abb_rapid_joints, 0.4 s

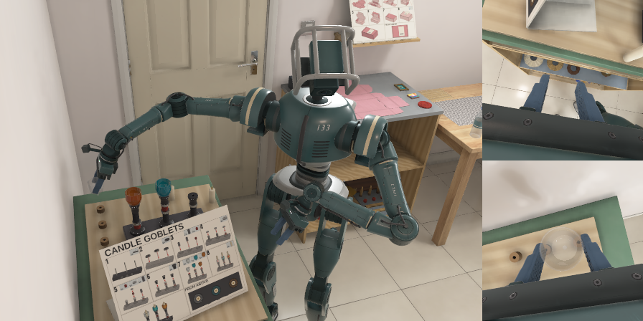R joints 47 82 -52 72 -112 63 41, 453 -684 1011, 30 -34 -89, -73 -68 1, 56. L joints 52 36 -81 134 -146 77 48, 345 15 975, 39 -40 -83, -71 -71 1, 42. Torso joints 487. Base. Camera 1506 424 2115, -75 -36 -56, -45 89 3
T_ROB_R: MoveAbsJ [47.2,81.8,-52.1,71.9,-111.6,62.7,40.8], vmax, fine, tool0;
T_ROB_R: g_MoveTo 55.7;
T_ROB_L: MoveAbsJ [52.3,36.0,-80.5,134.0,-145.9,77.0,48.0], vmax, fine, tool0;
T_ROB_L: g_MoveTo 41.5;
Set_torso [486.5];
Set_base [0.0,0.0,0.0];

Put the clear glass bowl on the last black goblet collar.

T_ROB_R: MoveAbsJ [47.7,82.2,-51.6,72.0,-110.1,63.1,36.3], vmax, fine, tool0;
T_ROB_R: g_MoveTo 50.8;
T_ROB_L: MoveAbsJ [52.3,36.1,-80.5,133.9,-145.8,76.9,47.9], vmax, fine, tool0;
Set_base [-0.1,-0.1,0.0];
